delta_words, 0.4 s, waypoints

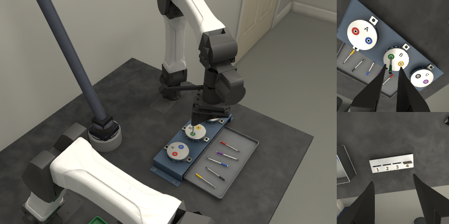R -15 663 221, -2 100 4, 53 -2 84, 75. L 76 666 662, -1 100 0, 15 0 99, 26. Camera 780, 0 69 72, 100 0 0

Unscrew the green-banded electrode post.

R right 0 L up 2 near 2 tipnear 1 cw 48
